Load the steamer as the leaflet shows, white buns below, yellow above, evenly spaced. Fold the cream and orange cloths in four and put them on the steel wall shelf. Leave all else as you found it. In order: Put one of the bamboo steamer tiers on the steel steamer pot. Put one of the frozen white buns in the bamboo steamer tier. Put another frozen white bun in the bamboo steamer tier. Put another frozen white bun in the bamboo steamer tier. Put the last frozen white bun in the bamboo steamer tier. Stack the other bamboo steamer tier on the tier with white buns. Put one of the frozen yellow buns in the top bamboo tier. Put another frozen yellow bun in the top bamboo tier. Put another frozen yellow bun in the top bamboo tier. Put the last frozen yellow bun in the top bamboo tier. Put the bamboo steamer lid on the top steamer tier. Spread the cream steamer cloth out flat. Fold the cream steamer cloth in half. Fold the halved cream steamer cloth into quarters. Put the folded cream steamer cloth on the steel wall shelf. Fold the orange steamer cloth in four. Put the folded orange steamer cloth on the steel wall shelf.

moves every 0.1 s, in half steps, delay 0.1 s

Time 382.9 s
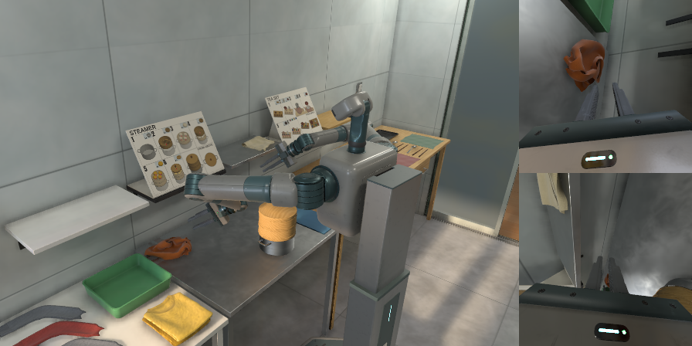C524 R505710731423561518552577462015e635663751 L419757669414550509450414506034e443674602

L473542500500462506500
L477538501502466506500
L483530499502474506500e535540545
L487524500501482504500e528528535
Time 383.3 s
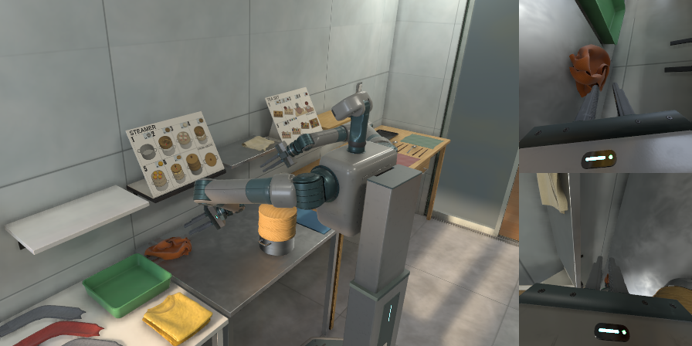C524 R505710731423561518552577462015e635663751 L414765670412547489453412495034e450684611

L491512499501490502500
hold
hold
hold
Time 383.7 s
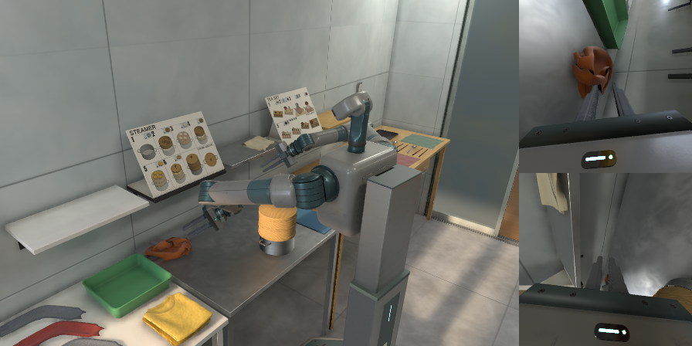C524 R505710731423561518552577462015e635663751 L412768670413546481455411491034e453688615

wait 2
L499502498
L496506499
L491512499
L487514500
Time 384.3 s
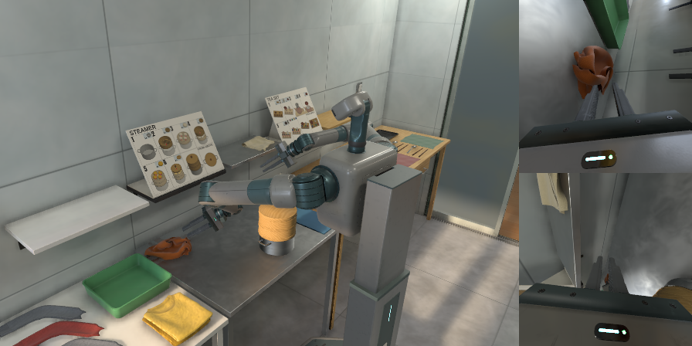C524 R505710731423561518552577462015e635663751 L411769670413546481455411491034e453688616

L487516500
L487516500
L487516500
L485514498501498502500
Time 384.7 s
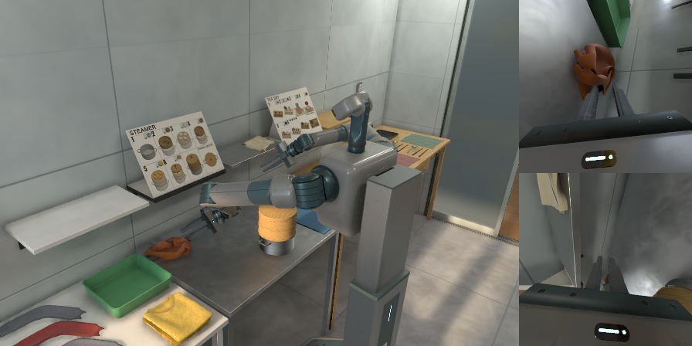C524 R505710731423561518552577462015e635663751 L409772670413546481455411491034e454690616

L482510497
L479506494
L479502492
L476500491
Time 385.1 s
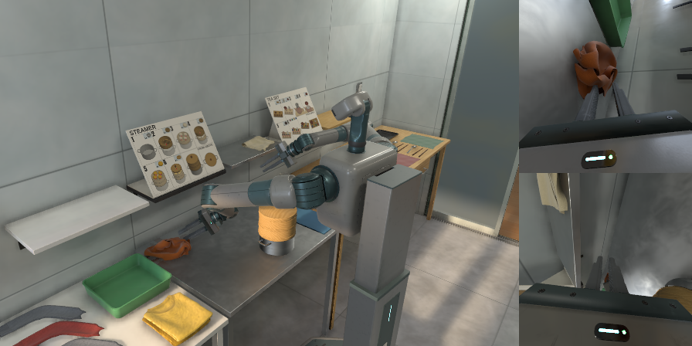C524 R505710731423561518552577462015e635663751 L405774670413545480456411490034e455692616

L479498492
L479496494
L482490495
L482484495
